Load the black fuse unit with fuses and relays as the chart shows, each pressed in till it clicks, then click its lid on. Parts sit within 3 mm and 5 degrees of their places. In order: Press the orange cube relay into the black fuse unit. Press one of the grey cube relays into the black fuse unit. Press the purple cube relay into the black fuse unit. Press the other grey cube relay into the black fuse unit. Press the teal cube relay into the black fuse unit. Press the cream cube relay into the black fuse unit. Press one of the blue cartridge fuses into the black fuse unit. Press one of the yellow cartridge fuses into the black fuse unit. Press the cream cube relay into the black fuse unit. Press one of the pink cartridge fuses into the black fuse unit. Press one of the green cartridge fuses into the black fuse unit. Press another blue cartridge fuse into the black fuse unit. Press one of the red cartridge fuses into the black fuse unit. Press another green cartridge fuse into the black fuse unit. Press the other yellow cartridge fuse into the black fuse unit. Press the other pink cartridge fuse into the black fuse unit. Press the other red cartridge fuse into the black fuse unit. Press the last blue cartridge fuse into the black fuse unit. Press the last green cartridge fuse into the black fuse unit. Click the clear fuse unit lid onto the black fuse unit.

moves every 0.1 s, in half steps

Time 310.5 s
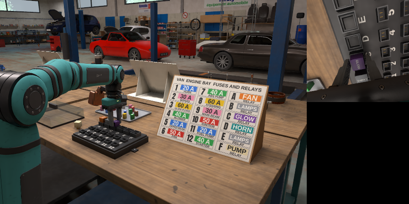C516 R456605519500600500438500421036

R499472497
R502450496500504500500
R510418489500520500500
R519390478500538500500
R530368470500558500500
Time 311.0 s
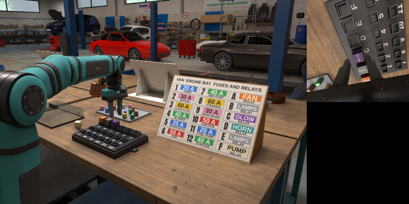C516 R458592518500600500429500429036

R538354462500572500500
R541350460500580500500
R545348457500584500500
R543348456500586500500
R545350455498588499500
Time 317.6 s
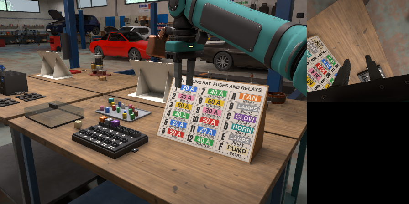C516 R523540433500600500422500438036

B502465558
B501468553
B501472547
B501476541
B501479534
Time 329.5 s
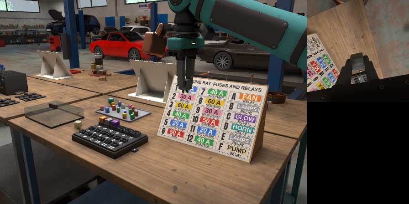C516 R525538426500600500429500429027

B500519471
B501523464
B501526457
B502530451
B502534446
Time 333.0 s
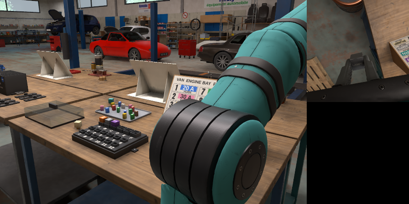C516 R613538406500600500429500570027

B500504499
B500508500
B500514500
B501520500
B501527500
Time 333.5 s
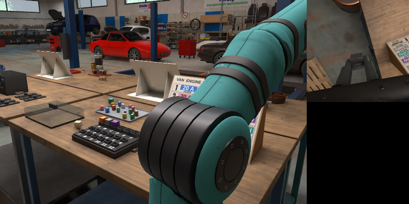C516 R608538410500600500429500570027

B501532500
B500537500
B501542500
B501548500
B501552500
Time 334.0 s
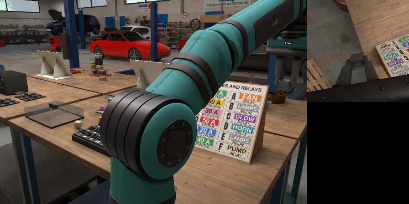C516 R592538424500600500429500570027

B501556500
B501560500
B501564499
B501567499
B502570500
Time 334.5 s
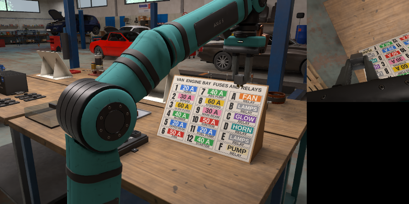C516 R567538445500600500429500570027

B502572500
B502574500
B501575499
B501576499
B501576500
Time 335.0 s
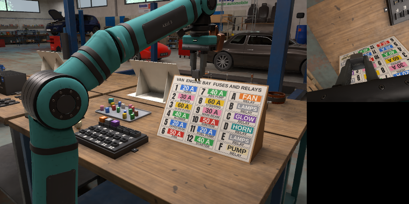C516 R537538471500600500429500571027

B502577500
B502576500
B502575499
B501573499
B501572500
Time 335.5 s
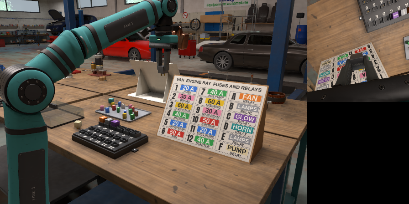C516 R508538497500600500429500571027

B501570500
B502567500
B501563500
B501559500
B501556499
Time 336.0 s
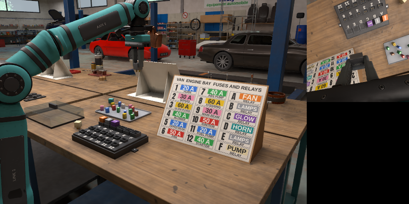C516 R482538519500600500429500571027

B501552499
B501547500
B501541500
B501536500
B501531500
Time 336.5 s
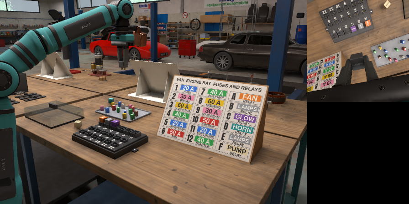C516 R465538534500600500429500571027

B501526500
B500520500
B500514500
B500508500
hold
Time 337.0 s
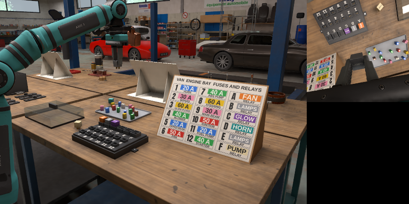C516 R459538539500600500429500571027

hold
hold
hold
hold
R502518486500498500500
R509542471
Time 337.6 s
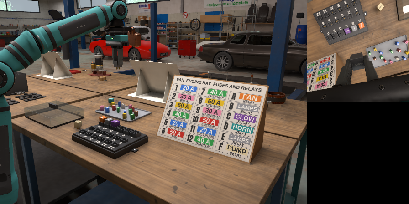C516 R460539538500600500429500570027

R518576449500496500500
R525604432501494498500
R530624421501492498500
R531632415501490498500
R532636413500490500500
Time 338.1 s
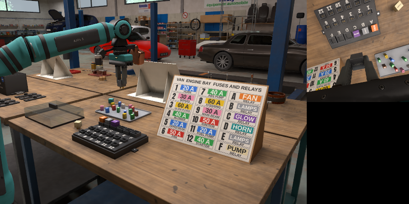C516 R465561525500600500426500567027

R532636413500490500500
R531638415498492499500
R529636419499492497500
R526628430499494497500
R519612445501494498500
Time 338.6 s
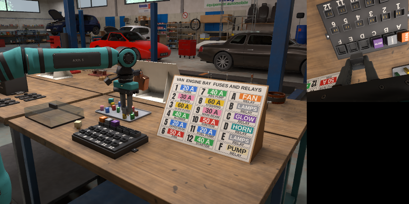C516 R472588509500600500422500563027

R511586463
R505560480
R500534491
R499516497
hold
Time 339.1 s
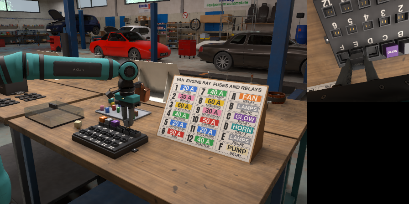C516 R473598506500600500421500562027

hold
R498498499
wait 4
R497496501
hold
hold
R497504501
R497512501
R497522501498500499500
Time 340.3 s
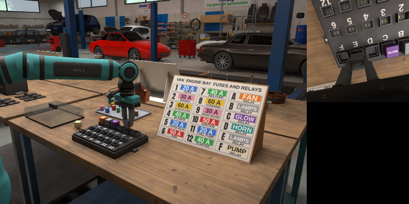C516 R473599506500600500421500562027

R497528501
R497530501
R498530499
R497526501
R497524501
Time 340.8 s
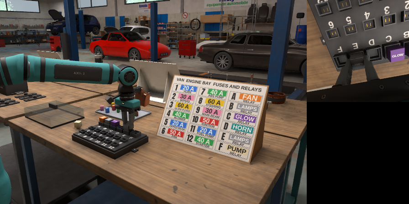C516 R473604506501600499421501562027

R497522501
R497516501
R497502501
R497494501
R497492501
hold
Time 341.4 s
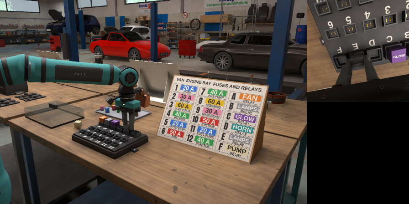C516 R473605506500600499421501562027

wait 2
R496496500502500501510
R496496500502500501509
hold
R498498499
R498496499
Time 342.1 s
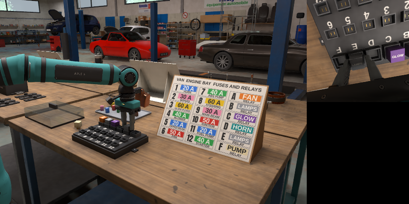C516 R473604507500600500421500562036

R498490499
R498472499
R496456505500498500504
R487448533500496500500
R477452569500492500500
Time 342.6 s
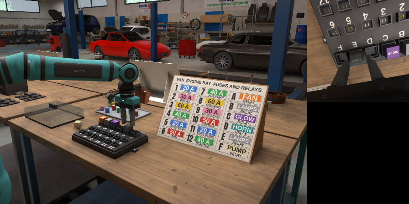C516 R472599508500600500421500561040

R464466609500488500500
R454480640500486500500
R446492658500484500500
R444498666500484500500
R442502670502482501500
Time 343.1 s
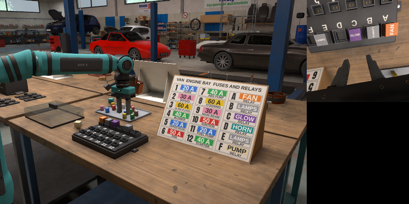C516 R464595533500600499416501554040

R442504670502482501500
R442506670502482501500
R442506670502482501500
R444506670503482499500
R444506670502482501500
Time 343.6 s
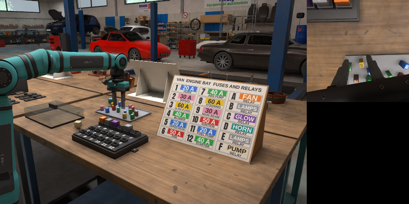C516 R454596567501600499410501543040

R444506670502484501500
R444506670502484501500
R444506670502482501500
R442506670502482501500
R442506670502482501500
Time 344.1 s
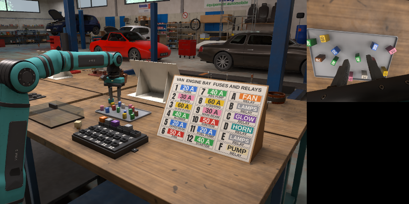C516 R443598600501600499405501532040

R442508670502482501500
R445510669502482501500
R446512667502482501500
R451518656502484501500
R454526640502486501500
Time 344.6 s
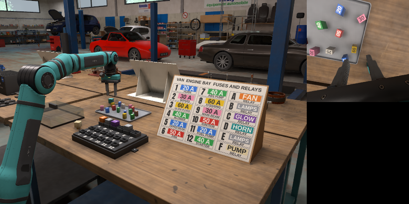C516 R432600633501600499402501520040

R468532602502490501500
R479536563
R491526529
hold
hold
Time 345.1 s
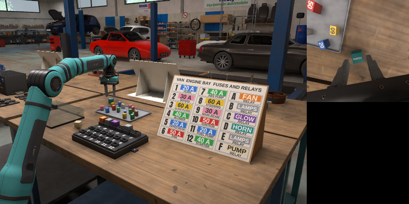C516 R428606647500600500401500516040

hold
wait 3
R503496495
hold
hold
hold
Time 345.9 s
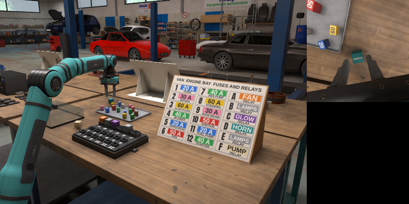C516 R428606647500600500401500516040

hold
R499514497
R501530498
R502540496
R502538496
R502524496
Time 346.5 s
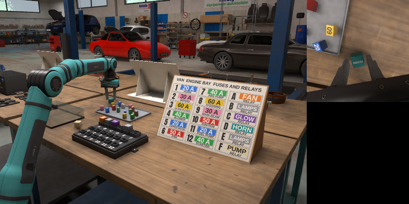C516 R428612647500600500401500516040

hold
hold
R499498497500498500460
hold
hold
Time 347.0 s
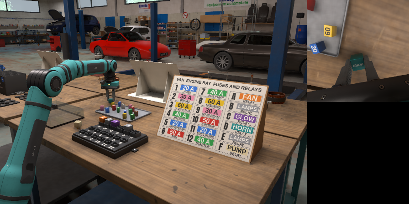C516 R428614647500600500401500515027

R501496498
hold
hold
R500468496
R502436492
R506394474503496499500
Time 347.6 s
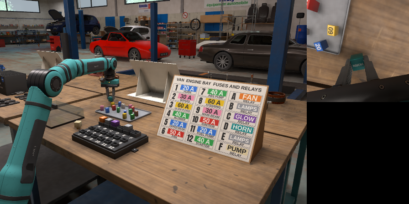C516 R428608647500600500401500515027

R513370449500490500500
R522372411500480500500
R531390378500472500500
R538424352500468500500
R544452335500464500500
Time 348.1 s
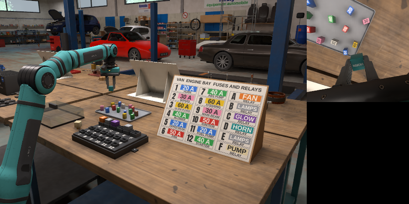C516 R434588627500600501400500500027

R545476329498462499500
R547488325498462499500
R546494323498462499500
R546496323498462499500
R546496323500460500500
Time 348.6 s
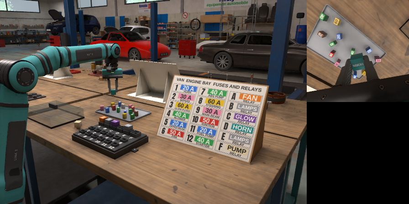C516 R443586593500600500404501473027

R548496323498460499500
R548498323498460499500
R547498325498462499500
R545498324498462499500
R545496324498462499500
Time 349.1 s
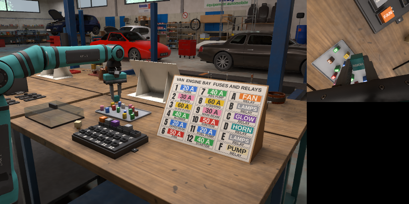C516 R452586559500600500414500449027

R546498323498462499500
R547500325498462499500
R547508325498462499500
R544518331498462499500
R539538351498466499500
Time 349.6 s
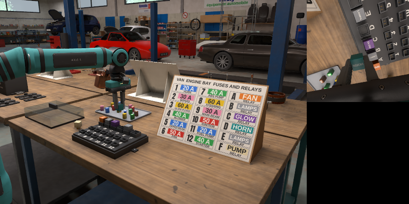C516 R461588525500600501431501428027

R533554378498474499500
R521560422496482498500
R511552457
R503534484498496499500
hold
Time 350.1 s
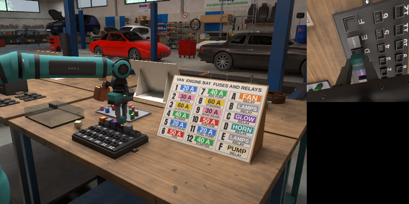C516 R465598512501600499438500421027

R499506497
hold
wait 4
R497498501
R495498502
hold
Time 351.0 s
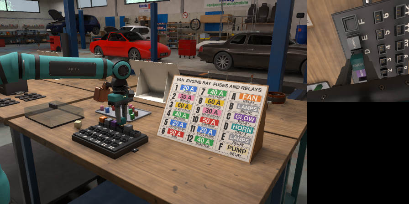C516 R465598512500600500438500421027

hold
hold
hold
R499502497
R499510497
R499520497
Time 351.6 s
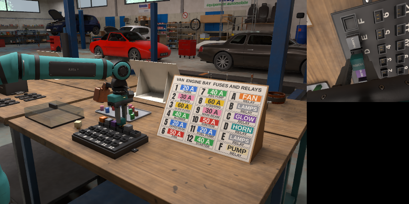C516 R465599512500600500438500421027

R499526497
R498530499
R498530499
R498526499
R498524499
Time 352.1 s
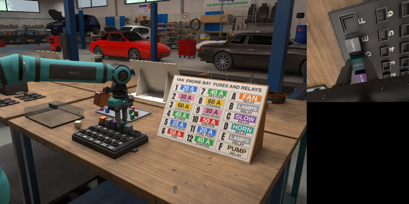C516 R465604512501600500438501421027

R498522499
R498516499
R498504499
R498496499
R498494499
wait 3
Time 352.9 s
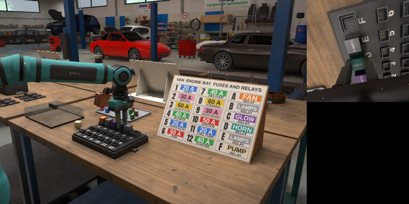C516 R465605512500600500438500421027

R498496499500500500510
R498498499500500500509
hold
R498498499
R498496499
R498490499
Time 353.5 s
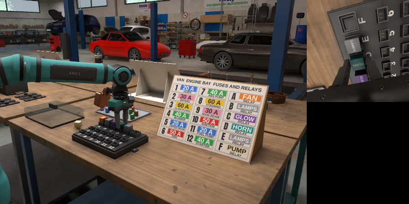C516 R465604512500600500438500421036

R498474499
R493458501
R475452510501494498500
R450454523500488500504
R412466541500478500500
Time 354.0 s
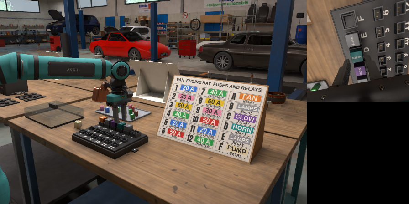C516 R462598514501600500440500420039

R383478556500470500500
R364490564500464500500
R356498567500462500500
R355504569502462501500
R352508570502462501500
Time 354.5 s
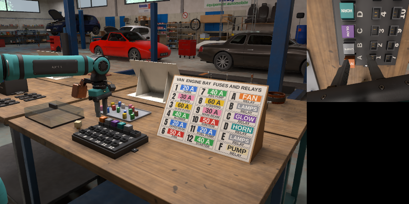C516 R437596526501600499460500409040

R352512570501462503500
R355518569501462503500
R369532562501466503500
R389540552501470503500
R422546534501480503500
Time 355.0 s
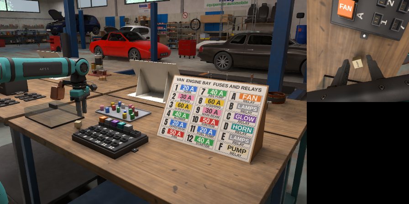C516 R411600539501600499483500402040

R453544520
R479530508
R490516502502498501500
hold
R498500499
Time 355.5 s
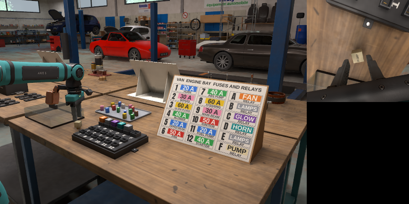C516 R405606542501600500488500401040

hold
hold
hold
R501516498500502500500
R501534498500504500500
R501544498
